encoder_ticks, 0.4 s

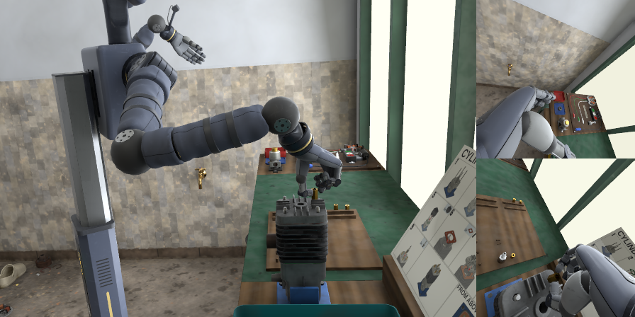R joints -48 51 68 94 88 -74 -39, 275 -651 246, 0 0 -100, 100 9 0, 9, tips 17 30 106, 18 65 108, 6 44 74, -10 41 66, -21 40 59. L joints 42 80 1 125 74 -91 123, 479 371 555, 64 -54 -54, -44 -84 32, 96, tips 15 12 123, 21 -106 124, 4 -106 125, -13 -107 122, -28 -104 102. Torso joints 862. Base. Camera -273 -1347 576, 45 86 -26, 88 -48 -7
1498,2627,2827,3113,3053,1201,1600,9,17,30,106,18,65,108,6,44,74,-10,41,66,-21,40,59,2523,2960,2056,3475,2887,1015,3442,96,15,12,123,21,-106,124,4,-106,125,-13,-107,122,-28,-104,102,862,0,0,2048

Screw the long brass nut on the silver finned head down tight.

1570,2814,2687,2839,3268,942,1011,9,17,30,106,17,65,108,6,43,73,-10,41,65,-21,39,59,2517,2961,2061,3475,2886,1017,3442,96,15,12,123,21,-106,124,4,-106,125,-13,-107,122,-28,-104,102,862,0,0,2048
